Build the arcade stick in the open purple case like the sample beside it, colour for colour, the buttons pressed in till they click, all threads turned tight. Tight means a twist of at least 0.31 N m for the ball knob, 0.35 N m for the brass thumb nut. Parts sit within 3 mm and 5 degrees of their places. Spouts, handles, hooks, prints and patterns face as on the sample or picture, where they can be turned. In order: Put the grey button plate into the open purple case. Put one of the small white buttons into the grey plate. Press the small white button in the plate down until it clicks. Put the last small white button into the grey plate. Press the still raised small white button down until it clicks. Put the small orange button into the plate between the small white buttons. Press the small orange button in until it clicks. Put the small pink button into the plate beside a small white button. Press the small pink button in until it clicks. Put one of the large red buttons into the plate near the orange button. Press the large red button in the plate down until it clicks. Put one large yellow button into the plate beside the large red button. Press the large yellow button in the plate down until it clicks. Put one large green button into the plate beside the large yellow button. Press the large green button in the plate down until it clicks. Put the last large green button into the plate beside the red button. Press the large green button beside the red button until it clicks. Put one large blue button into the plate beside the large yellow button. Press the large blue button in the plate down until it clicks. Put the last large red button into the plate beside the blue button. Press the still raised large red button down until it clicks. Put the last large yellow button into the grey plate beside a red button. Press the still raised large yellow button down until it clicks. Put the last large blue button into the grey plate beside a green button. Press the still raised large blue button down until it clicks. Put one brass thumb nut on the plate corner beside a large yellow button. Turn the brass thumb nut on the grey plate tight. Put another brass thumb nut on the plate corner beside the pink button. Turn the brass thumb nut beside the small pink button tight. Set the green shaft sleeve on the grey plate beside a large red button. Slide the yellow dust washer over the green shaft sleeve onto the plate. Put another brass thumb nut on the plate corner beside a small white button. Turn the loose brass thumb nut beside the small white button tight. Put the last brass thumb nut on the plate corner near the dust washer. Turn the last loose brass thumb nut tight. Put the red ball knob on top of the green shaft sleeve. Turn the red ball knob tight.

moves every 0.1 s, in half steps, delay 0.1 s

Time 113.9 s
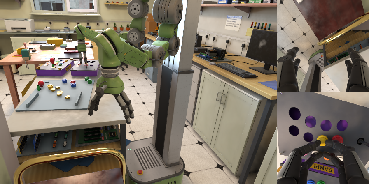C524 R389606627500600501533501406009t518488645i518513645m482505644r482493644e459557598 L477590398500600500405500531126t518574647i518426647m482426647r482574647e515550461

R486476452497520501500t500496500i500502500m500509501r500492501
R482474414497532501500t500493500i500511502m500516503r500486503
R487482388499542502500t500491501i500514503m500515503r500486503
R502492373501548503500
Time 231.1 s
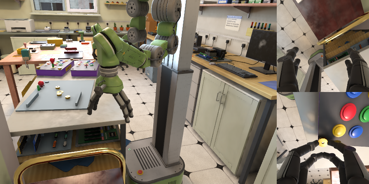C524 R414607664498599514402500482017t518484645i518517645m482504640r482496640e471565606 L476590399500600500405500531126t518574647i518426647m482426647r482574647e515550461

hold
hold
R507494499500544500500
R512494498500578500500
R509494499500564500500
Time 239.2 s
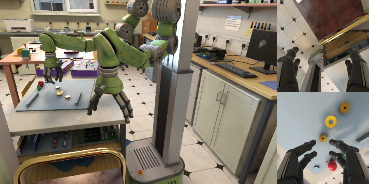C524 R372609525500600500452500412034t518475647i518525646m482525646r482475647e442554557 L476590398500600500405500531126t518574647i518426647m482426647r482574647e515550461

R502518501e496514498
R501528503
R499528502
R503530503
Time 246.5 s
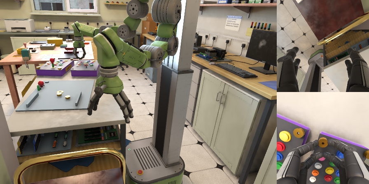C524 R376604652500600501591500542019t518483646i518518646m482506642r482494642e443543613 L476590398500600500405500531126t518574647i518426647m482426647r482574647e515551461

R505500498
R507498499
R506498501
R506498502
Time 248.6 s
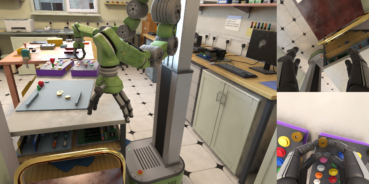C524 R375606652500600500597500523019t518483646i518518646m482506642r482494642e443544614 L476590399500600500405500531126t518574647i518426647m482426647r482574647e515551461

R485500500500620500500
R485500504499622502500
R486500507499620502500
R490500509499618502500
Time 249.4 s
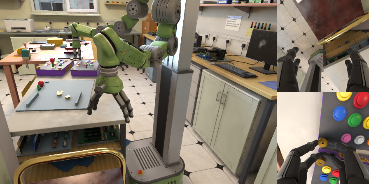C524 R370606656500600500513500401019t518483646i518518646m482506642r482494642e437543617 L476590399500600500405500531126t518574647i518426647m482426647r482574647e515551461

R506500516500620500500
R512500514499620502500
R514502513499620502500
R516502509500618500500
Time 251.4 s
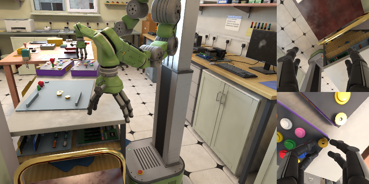C524 R378607659501600500433501574035t519474647i518526647m482523646r482477646e442553618 L476590399500600500405500531126t518574647i518426647m482426647r482574647e515551461

R496496505502446501500
R492496508503416499500
R488496508503396499500
R485496504503386499500
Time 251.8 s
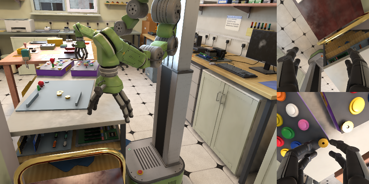C524 R377607660501600501408501538035t519474647i518525647m482525647r482475647e442552618 L476590399500600500405500531126t518574647i518426647m482426647r482574647e515551461

R485496500504384502500
R485496496504384502500
R486496492504384502500
R489496491504384502500
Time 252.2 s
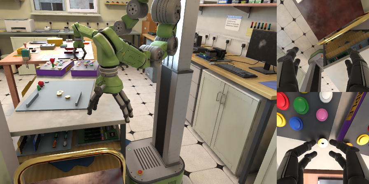C524 R373606660499600503409500458035t519474647i518525647m482525647r482475647e440549618 L476590399500600500405500531126t518574647i518426647m482426647r482574647e515551461

R492498488503384503500
R493498486501386503500
R496498485501386503500
R499496482500384504500
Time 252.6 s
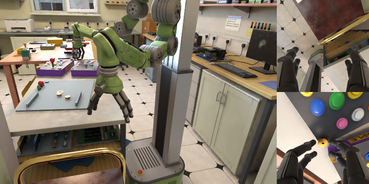C524 R370606658495600502468500405035t519474647i518525647m482525647r482475647e440549617 L476590399500600500405500531126t518574647i518426647m482426647r482574647e515551461

R503496482500384504500
R507496483498384504500
R511498485499384502500
R513498486498384504500
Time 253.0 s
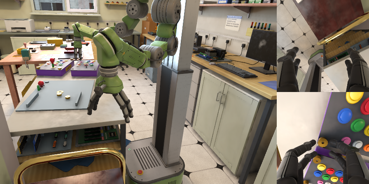C524 R371606654493600496548500412035t519474647i518525647m482525647r482475647e441548617 L476590399500600500405500531126t518574647i518426647m482426647r482574647e515551461

R515498489497384503500
R517496492497384501500
R517496496497384501500
R519496497497384501500
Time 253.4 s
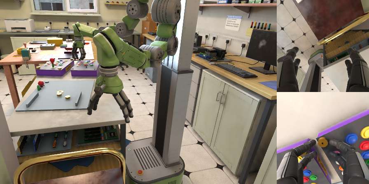C524 R373606652498599490597500476035t519474647i518525647m482525647r482475647e441545618 L476590399500600500405500531126t518574647i518426647m482426647r482574647e515551461

R519496502496384500500
R516496503496386498500
R515496506498392499500
R511496505498416499500
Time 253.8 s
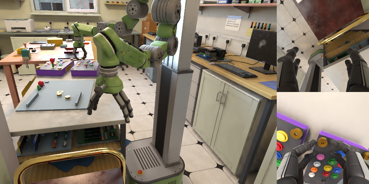C524 R377606653507599489584500554035t519474647i518525647m482525647r482475647e438538619 L476590399500600500405500531126t518574647i518426647m482426647r482574647e515551461

R508496506498442499500t500504500i500496500m500496500r500504500e491494501
R506498502500468500500t500510500i500490500m500490500r500510500e496504500
R504498500500484500500t500508500i500493500m500493500r500507500
Rt500515495i500479492m500479492r500522492
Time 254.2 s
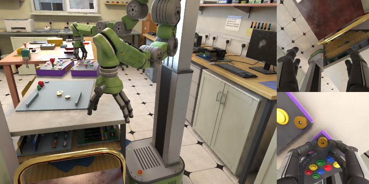C524 R378605654511599492559500581024t519480647i518520647m482520647r482480647e437537620 L476590399500600500405500531126t518574647i518426647m482426647r482574647e515551461

Rt500530484i500458475m500459475r500541475
R503498499t500542470i500445453m500449455r500551455
Rt500541469i500445452m500459462r500541462
R501496498500514500500t499542470i500445452m500459463r500542463
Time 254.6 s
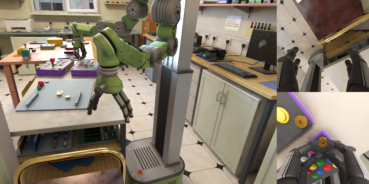C524 R378606654512599492558500582018t519484646i518517646m482504640r482496641e437536619 L476590399500600500405500531126t518574647i518426647m482426647r482574647e515551461

R498496495502556501500i500444452
R494496493502588501500i500444451m500459463
R494496493499580502500t501541471r500541462
R497496497499556502500
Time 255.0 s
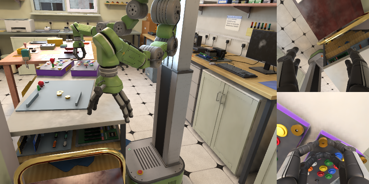C524 R376606653508599488586499552017t517485645i518518646m482505640r482496641e438539620 L476590399500600500405500531126t518574647i518426647m482426647r482574647e515551461

R497496497500544500500
R497496497500540500500
R496496498500540500500
R496496498502548501500
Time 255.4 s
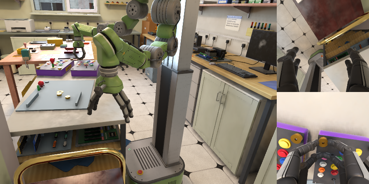C524 R375606652503599486598500522017t519485645i518518646m482505640r482496641e439541620 L476590399500600500405500531126t518574647i518426647m482426647r482574647e515551461

R491496501502578501500
R488496502501604503500
R487496505499618502500
R488496508500620500500
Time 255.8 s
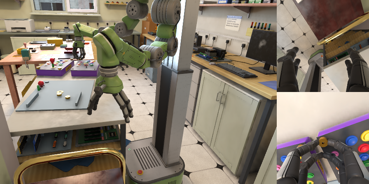C524 R373606652495599487593500464017t519485645i518518646m482505640r482496641e441546619 L476590399500600500405500531126t518574647i518426647m482426647r482574647e515551461

R489496511500622500500
R493496512502622501500
R496496514502620501500
R497496516500620500500
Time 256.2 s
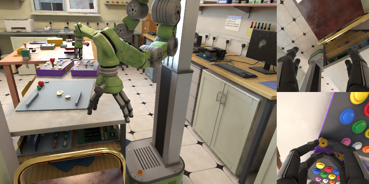C524 R370606655487599496534500406017t519485645i518518646m482505640r482496641e443552617 L476590399500600500405500531126t518574647i518426647m482426647r482574647e515551461

R502496516500620500500
R506496516500622500500
R509496515502620501500
R512496514500622500500
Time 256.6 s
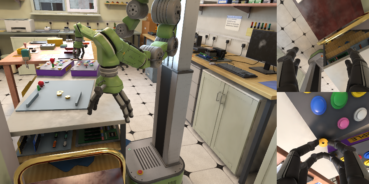C524 R371606659489599508442500419017t519485645i518518646m482505640r482496641e444555615 L476590399500600500405500531126t518574647i518426647m482426647r482574647e515551461

R513496510500620500500
R515496506500622500500
R515496504501622498500
R517496501501622498500
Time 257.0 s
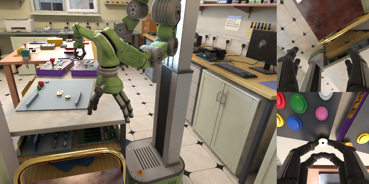C524 R374606661497599513402500480017t519484645i518518646m482505640r482496641e442555615 L476590399500600500405500531126t518574647i518426647m482426647r482574647e515551461

R516496498500622500500
R515496496500612500500t499529484i500457473m500469479r500531478
R511496496500588500500t500508497i500488496m500491496r500509496
R508496497500560500500t500499500i500500501m500499500r500500501
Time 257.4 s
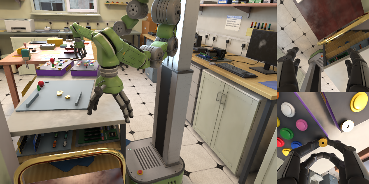C524 R377606660508599511418500557018t519484645i518517646m482505641r482496641e439553615 L476590398500600500405500531126t518574647i518426647m482426647r482574647e515551461

R505496498500536500500t501499500i500501501m500500499r500499500
R505498498500520500500t500500499i500502500m500501499r500499499
R505498498500510500500t500500499i500503499m500501499r500499499
Rt500496499i500507499m500509501r500491501
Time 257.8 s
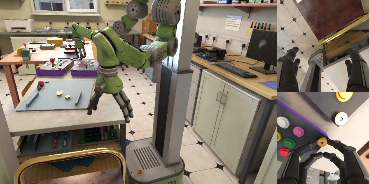C524 R378606660510599509433500574024t519480646i518519646m482507641r482493642e438551616 L476590399500600500405500531126t518574647i518426647m482426647r482574647e515551461

R503498499t500494500i500506500m500513503r500486503
Rt499494501i500504501m500514505r500486504
R502498501500492500500t499498501m500510504r500489503
R499498502500472500500m500506502
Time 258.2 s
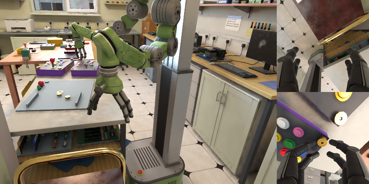C524 R378606660510599509434500575035t519474646i518525646m482520645r482480645e438551616 L476590399500600500405500531126t518574647i518426647m482426647r482574647e515551461

R497498503500444500500r500496501
R493498506500412500500t500501500m500502500
R489498506500388500500
R486498503500378500500
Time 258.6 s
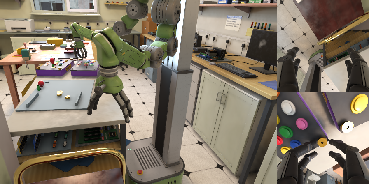C524 R375606661504599513403500526034t518475646i518525647m482524646r482475646e440553615 L476590399500600500405500531126t518574647i518426647m482426647r482574647e515551461

R486498498500376500500
R486498496500376500500
R488498493500376500500
R489498489500376500500
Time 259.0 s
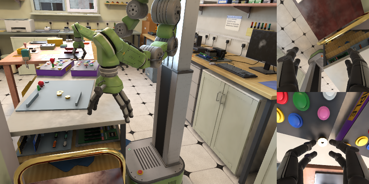C524 R372606660494599512412500452034t518475646i518525647m482524646r482475646e442555615 L476590399500600500405500531126t518574647i518426647m482426647r482574647e515551461

R491498485500376500500
R494498484500376500500
R498496484499374502500
R503498482499376502500
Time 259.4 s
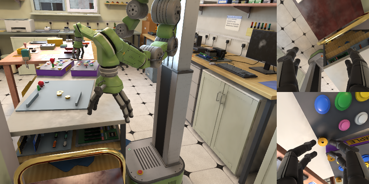C524 R370606657487599503482500402034t518475646i518525647m482524646r482475646e443554616 L476590399500600500405500531126t518574647i518426647m482426647r482574647e515551461

R505498483500376500500
R510498482500376500500
R513496486500376500500
R515498489500374500500
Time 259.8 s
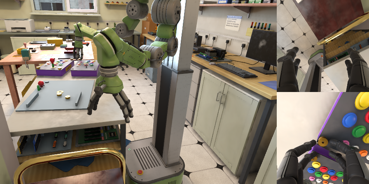C524 R371606654490599491564500423034t518475646i518525647m482524646r482475646e443551618 L476590399500600500405500531126t518574647i518426647m482426647r482574647e515551461

R517498492500374500500
R519498495499376502500
R520498498499376502500
R518496503500376500500
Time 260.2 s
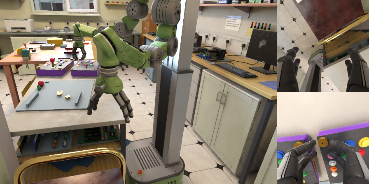C524 R374606652500599486600500501034t518475646i518525647m482524646r482475646e440545620 L476590399500600500405500531126t518574647i518426647m482426647r482574647e515551461

R515496504500384500500
R511496505500410500500
R509498504500440500500t500503500i500496500m500497500r500503500
R506496502502468501500t500509500i500490500m500492500r500509500
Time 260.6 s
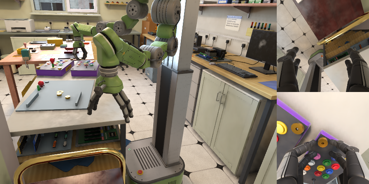C524 R377606653510599489574500567034t518475646i518525647m482524646r482475646e437538620 L476590399500600500405500531126t518574647i518426647m482426647r482574647e515551461

R504498500502484501500t500511500i500489500m500489500r500511500
Rt500507498i500489496m500490497r500511497
Rt500521489i500467482m500470484r500530484
Rt500535476i500450461m500456465r500545465
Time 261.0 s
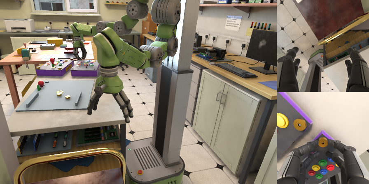C524 R377606654511599491566500575021t518482647i518519647m482513645r482487645e437537620 L476590399500600500405500531126t518574647i518426647m482426647r482574647e515551461

Rt500540471i500446453m500456461r500543461
R503496499t500541471i500445452m500459465r500541464
R503496499499502502500m500460466r500540465
R499494497499534502500i500444452
R494496493500578500500
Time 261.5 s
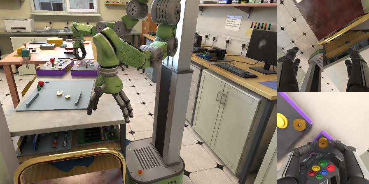C524 R377606654511599491566500575018t518484645i518518645m482504640r482495640e437538620 L476590399500600500405500531126t518574647i518426647m482426647r482574647e515551461

R491496492500608500500
R487496494500618500500
R486496496500618500500
R487496499502618501500
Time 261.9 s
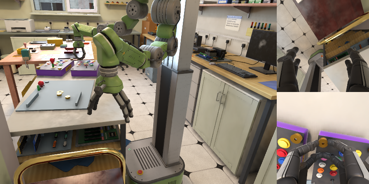C524 R375606652503599486598500518018t518484645i518518646m482504640r482495640e439542620 L476590399500600500405500531126t518574647i518426647m482426647r482574647e515551461

R488496503501618503500
R489496506501618503500
R490496509500618500500
R491496511500618500500
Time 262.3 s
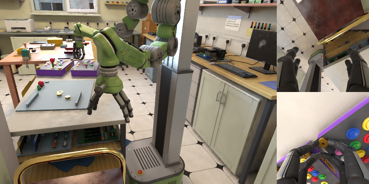C524 R372606653491599489579500439018t518484645i518518646m482504640r482495640e442550619 L476590399500600500405500531126t518574647i518426647m482426647r482574647e515551461

R493496512500618500500
R496496514502618501500
R498496514502618501500
R503496514502618501500
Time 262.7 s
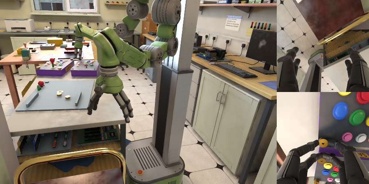C524 R370606656487599499508500400017t518484645i518518645m482504640r482495640e444554617 L476590399500600500405500531126t518574647i518426647m482426647r482574647e515551461

R504496515500618500500
R507496514500618500500
R511496511500620500500
R511496509502618501500
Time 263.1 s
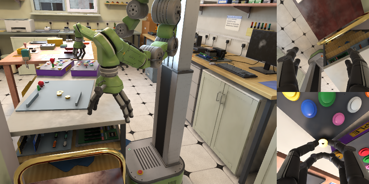C524 R372606659490599509431500427017t518484645i518518645m482504640r482495640e443556615 L476590399500600500405500531126t518574647i518426647m482426647r482574647e515551461

R513496506503618499500
R514496504501618498500
R514496502500618500500
R514496497500618500500t500538476i500448459m500463470r500538469
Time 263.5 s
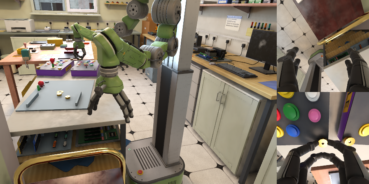C524 R375606660501599514400500502017t518484645i518517645m482504640r482495640e441554615 L476590398500600500405500531126t518574647i518426647m482426647r482574647e515551461

R512496497500600500500t500519492i500471487m500481489r500520489
R508496497500574500500t500499500i500500501m500499500r500501500
R507496499501546498500i500501500m500501500r500499500
R504498500501528498500t500500499i500502499
